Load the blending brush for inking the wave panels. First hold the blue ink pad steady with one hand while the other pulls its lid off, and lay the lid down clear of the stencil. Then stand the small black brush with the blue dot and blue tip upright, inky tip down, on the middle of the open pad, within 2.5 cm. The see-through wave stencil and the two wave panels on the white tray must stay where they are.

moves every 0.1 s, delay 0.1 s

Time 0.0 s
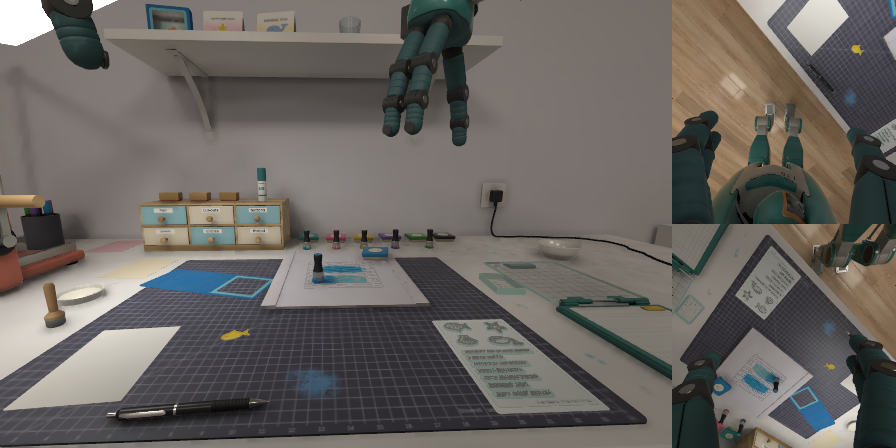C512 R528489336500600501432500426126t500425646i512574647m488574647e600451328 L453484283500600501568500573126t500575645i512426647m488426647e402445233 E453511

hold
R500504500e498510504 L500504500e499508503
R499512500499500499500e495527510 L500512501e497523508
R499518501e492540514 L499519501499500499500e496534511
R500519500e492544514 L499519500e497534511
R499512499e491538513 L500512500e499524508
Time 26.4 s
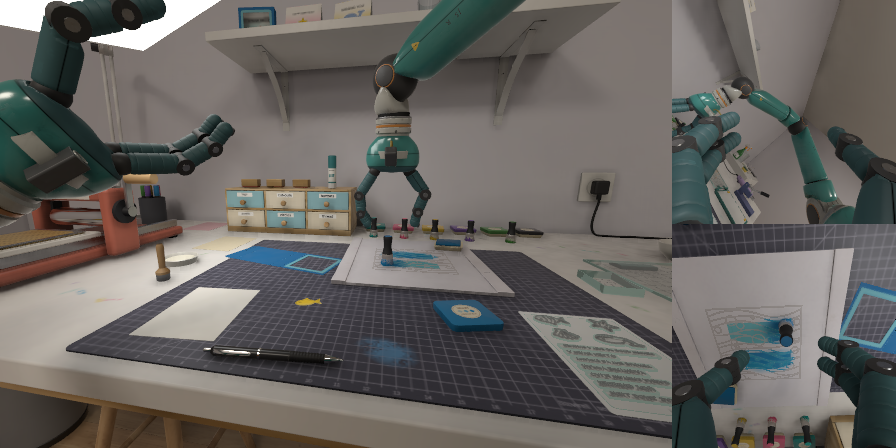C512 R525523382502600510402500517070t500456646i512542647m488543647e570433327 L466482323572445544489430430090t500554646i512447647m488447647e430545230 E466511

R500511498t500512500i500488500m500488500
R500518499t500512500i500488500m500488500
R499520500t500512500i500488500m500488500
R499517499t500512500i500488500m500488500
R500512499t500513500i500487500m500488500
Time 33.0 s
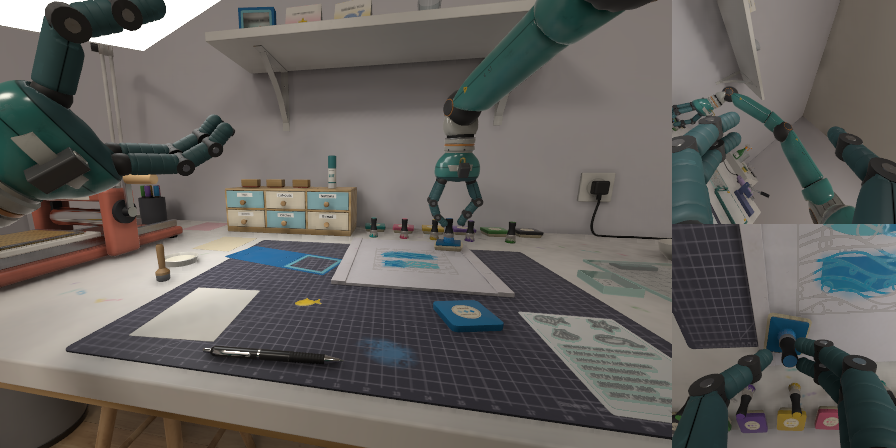C512 R564527410502599510402500518029t500476646i512522647m488523647e575449333 L466482323572445544489430430090t500554646i512447647m488447647e430545230 E466511

R499465485t500492500e525483486
R498466472499500501500e538482479
R497472463
R497480462
R496487471
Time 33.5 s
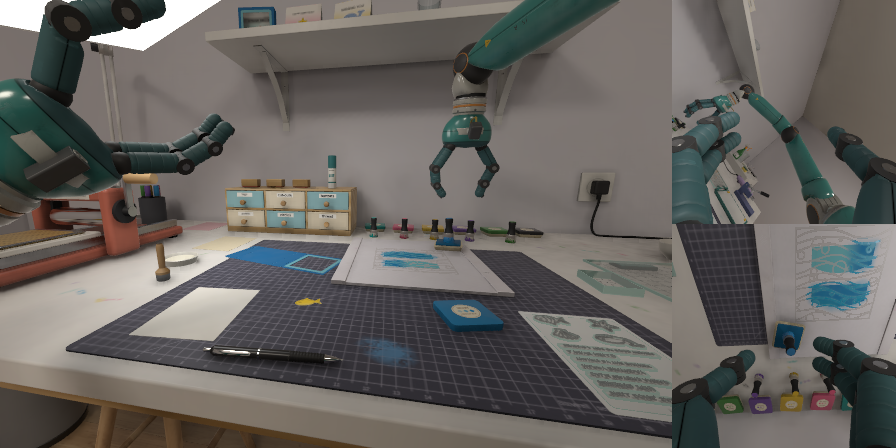C512 R564510400501599510402499517059t500461646i512537647m488537647e590441325 L466482323572445544489430430090t500554646i512447647m488447647e430545230 E466511

R497491481
R499495490
hold
hold
hold
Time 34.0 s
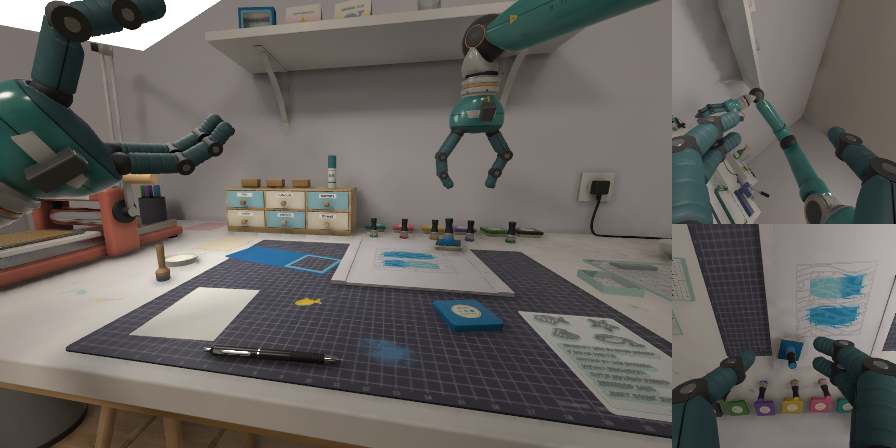C512 R563505390501599510401500517059t500461646i512538647m488538647e601446320 L466482323572445544489430430090t500554646i512447647m488447647e430545230 E466511

hold
hold
hold
hold
hold
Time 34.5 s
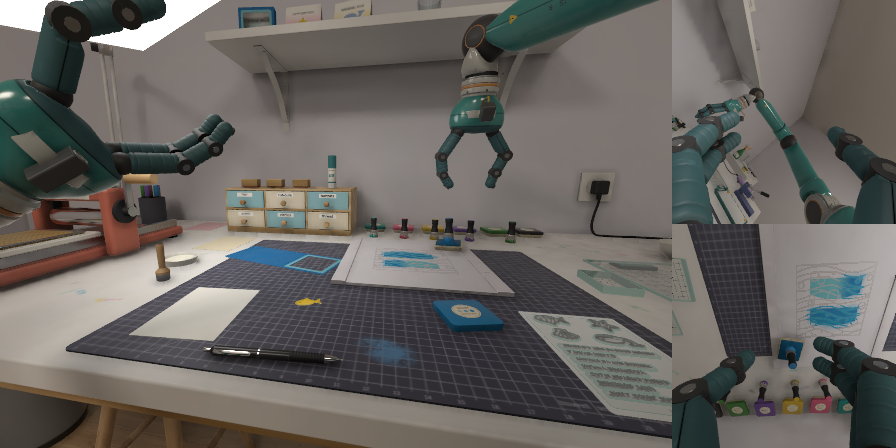C512 R563505390501599510402500517059t500461646i512538647m488538647e601446320 L466482323572445544489430430090t500554646i512447647m488447647e430545230 E466511

hold
hold
hold
hold
hold
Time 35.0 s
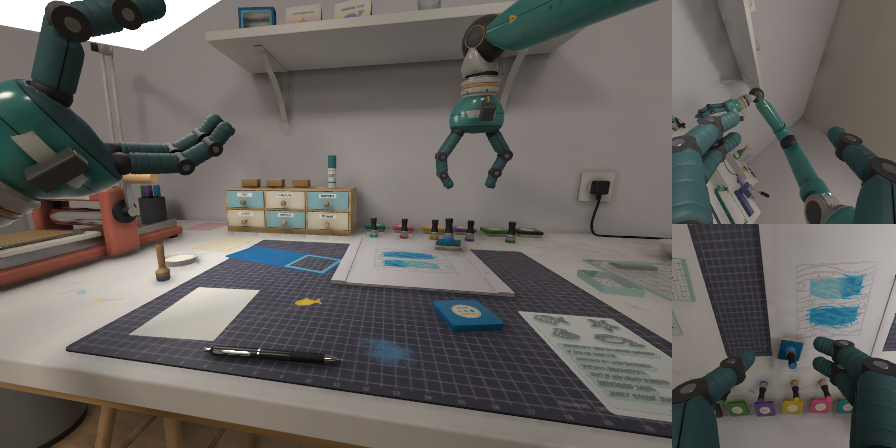C512 R563505390501599510402500517059t500461646i512538647m488538647e601446320 L466482323572445544489430430090t500554646i512447647m488447647e430545230 E466511

done
